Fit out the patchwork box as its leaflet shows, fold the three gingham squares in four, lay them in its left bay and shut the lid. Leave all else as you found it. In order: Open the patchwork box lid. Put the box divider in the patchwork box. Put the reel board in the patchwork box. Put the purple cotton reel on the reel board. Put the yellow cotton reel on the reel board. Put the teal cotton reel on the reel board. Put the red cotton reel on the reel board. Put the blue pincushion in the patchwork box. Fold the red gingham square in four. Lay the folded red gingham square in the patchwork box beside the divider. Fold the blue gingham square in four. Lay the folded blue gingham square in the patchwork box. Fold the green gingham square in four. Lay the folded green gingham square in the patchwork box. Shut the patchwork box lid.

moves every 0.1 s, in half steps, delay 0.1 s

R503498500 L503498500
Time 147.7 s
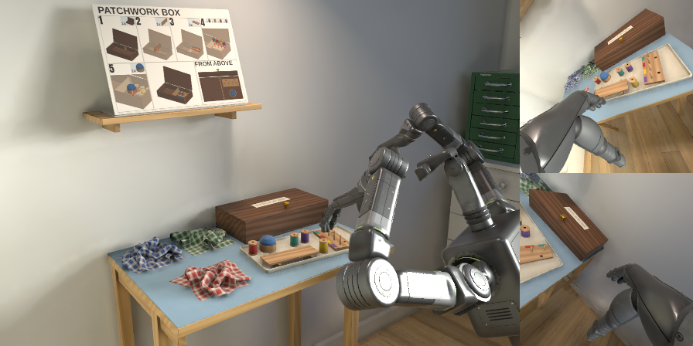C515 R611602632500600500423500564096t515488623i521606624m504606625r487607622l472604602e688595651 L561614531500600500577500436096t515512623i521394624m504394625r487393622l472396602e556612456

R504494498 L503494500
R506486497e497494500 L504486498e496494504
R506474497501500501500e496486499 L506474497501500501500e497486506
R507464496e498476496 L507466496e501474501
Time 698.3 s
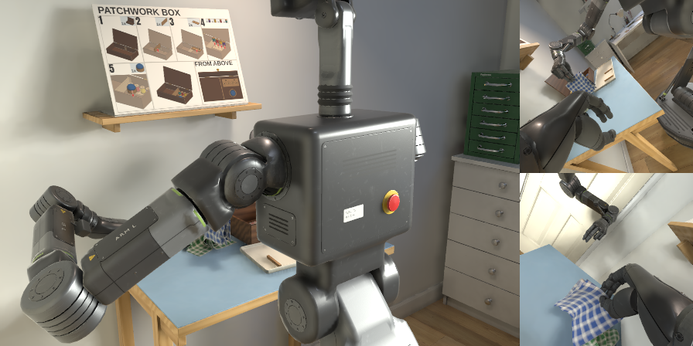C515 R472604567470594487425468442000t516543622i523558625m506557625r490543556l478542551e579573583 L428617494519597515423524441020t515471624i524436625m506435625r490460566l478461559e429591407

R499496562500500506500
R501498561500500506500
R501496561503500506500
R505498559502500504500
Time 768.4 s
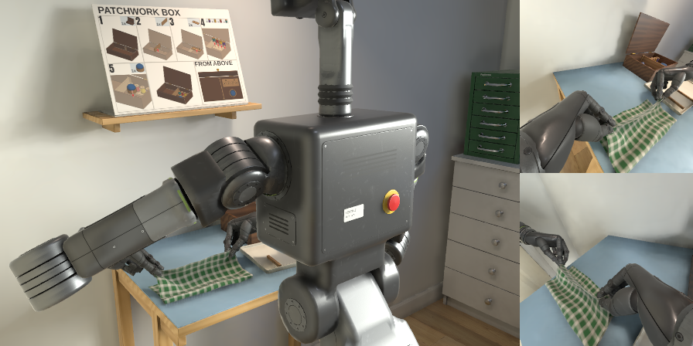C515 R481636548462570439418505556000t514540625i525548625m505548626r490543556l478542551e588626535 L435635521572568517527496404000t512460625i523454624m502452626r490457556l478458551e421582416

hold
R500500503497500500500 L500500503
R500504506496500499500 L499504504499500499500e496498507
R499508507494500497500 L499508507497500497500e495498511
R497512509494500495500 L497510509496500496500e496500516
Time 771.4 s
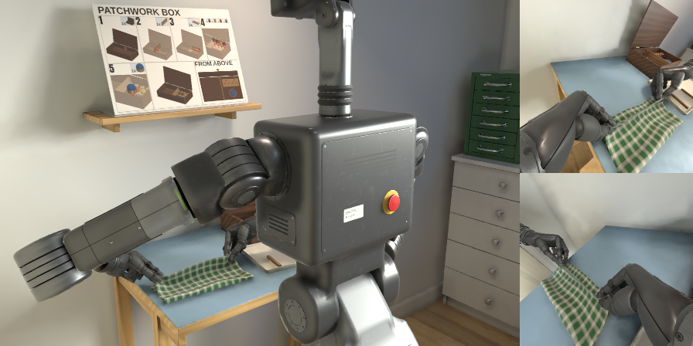C515 R480640550467566433418515555000t514540625i525548625m505548626r490543556l478542551e585625537 L434640523575565513526489404000t512460625i523454624m502452626r490457556l478458551e419582422

R510476490512500508500 L508474491510500507500
R511474488515500511500 L510472490510500507500
R511472485513500512500 L512474487510500507500
R514472483512500511500 L514472483512500508500
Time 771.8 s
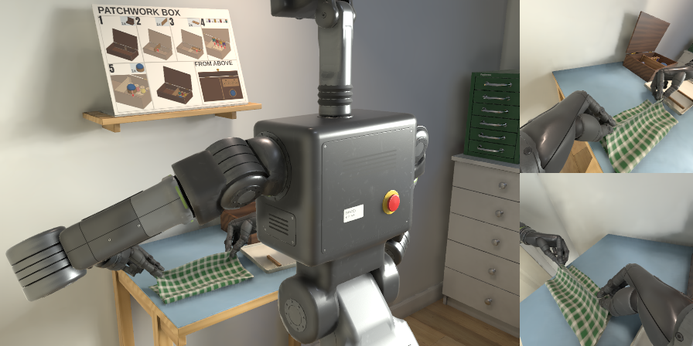C515 R481636548463570438418506556000t514540625i525548625m505548626r490543556l478542551e588626535 L435636521572567517526496404000t512460625i523454624m502452626r490457556l478458551e419579417

R513474480512500508500 L513472480513500509500
R513476480512500508500 L515474478513500509500
R513476480513500509500 L515476481512500508500
R515474481513500509500 L515476481512500508500
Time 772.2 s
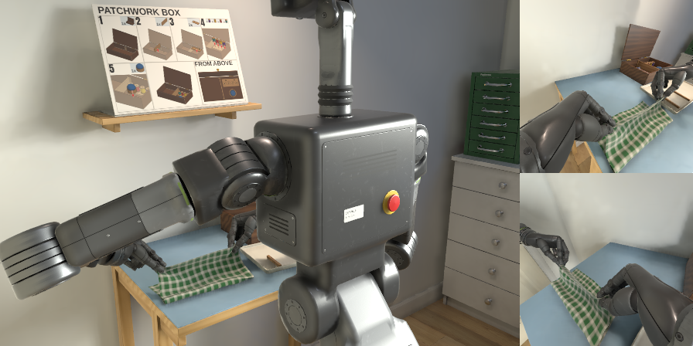C515 R484630544458573446418494556000t514540625i525548625m505548626r490543556l478542551e593626532 L438630517567571524527507404000t512460625i523454624m502452626r490457556l478458551e419575410

R516476480510500510500 L515474481512500508500
R515474478510498510500 L513474480512500508500
R513474480512500508500 L513474480513500507500
R513476480512500508500e513504477 L515476481513500507500
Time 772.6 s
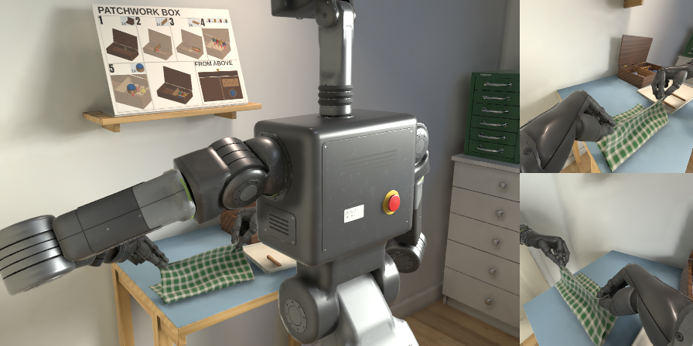C515 R487625540453574452418483555000t514540625i525548625m505548626r490543556l478542551e597627529 L441625513562572530526517405000t512460625i523454624m502452626r490457556l478458551e421569404

R515480478512500508500e516502474 L516478480512500508500
R518482478512500508500e523500472 L519482477512500508500
R520486475510500510500e529498472 L520486475512500508500
R516500480507500507500 L516498480510502507500
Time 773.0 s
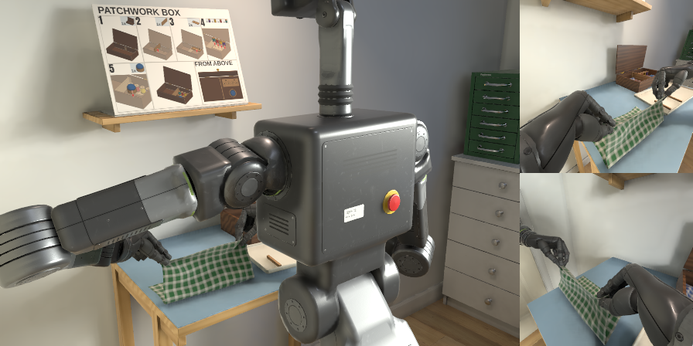C515 R489621536449575458419475554000t514540625i525548625m505548626r490543556l478542551e601627524 L443621509558573536525526407000t512460625i523455624m502452625r490457556l478458551e422563398

R510512490504500504500 L510510490
R503524497500498500500 L504524498500500500500
R500532503496498496500 L499530504496500496500
R495528511491500495500 L493528513491500495500
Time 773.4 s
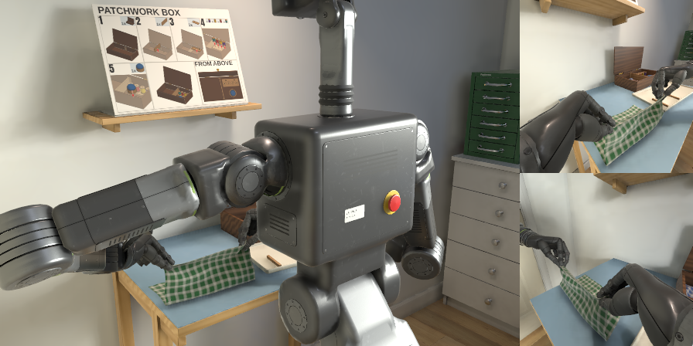C515 R492623533447575461420470552000t514540625i525548625m505548626r490543556l478542551e606627520 L446623505556573539524531408000t512460625i523455624m502452625r490457556l478458551e424563396

R489522520488500492500 L489522520487500493500
R484518529487500491500 L485518527486500492500
R483516533485500489500 L481516532485500489500
R483516530485500489500 L481516532485500489500
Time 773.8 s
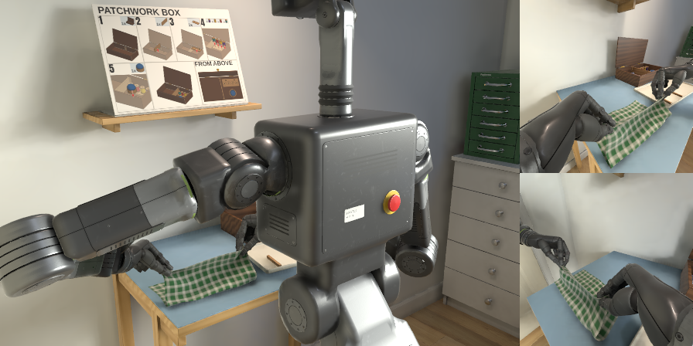C515 R489629536452574454418480554000t514540625i525548625m505548626r490543556l478542551e603627523 L443629509561573532525521405000t512460625i523455624m502452625r490457556l478458551e422568400

R484516529485500489500 L484518529486500492500
R485518527485500489500 L487518526486500492500
R487518526485500489500 L487518526484500491500
R487518526487502491500 L487518526485500489500
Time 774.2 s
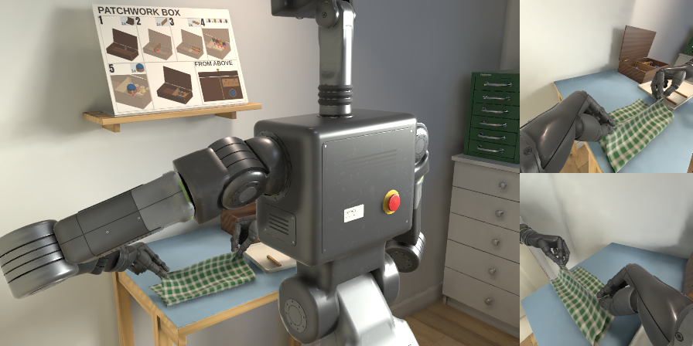C515 R486633542458573446417493556000t514540625i525548625m505548626r490543556l478542551e597626529 L440633515566571524526509404000t512460625i523454624m502452626r490457556l478458551e420573407

R487518523487502491500 L485518525485500489500
R488518522488500492500 L488516522486498492500
R488516519488500492500 L488514519489498495500
R491514516491500495500 L491512516493500496500
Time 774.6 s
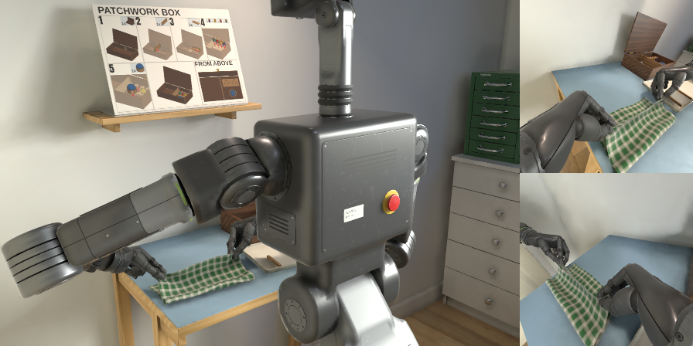C515 R483637546462570440417504556000t514540625i525548625m505548626r490543556l478542551e592626533 L437637519571568518527497404000t512460625i523454624m502452626r490457556l478458551e418577415

R493512513493500496500 L493512513493500496500
R495510511496500496500 L493510510493500496500
R496506510496500496500 L496506507
R497504506 L497502506499500499500
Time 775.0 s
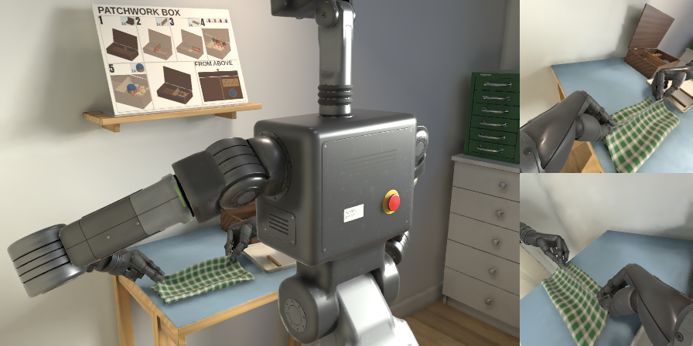C515 R481639548464568436418509556000t514540625i525548625m505548626r490543556l478542551e588625536 L435639521573566514527491404000t512460625i523454624m502452626r490457556l478458551e418579419

R500502503499500499500 L500502503499500499500
R501500501
L501498501
hold
L501498501
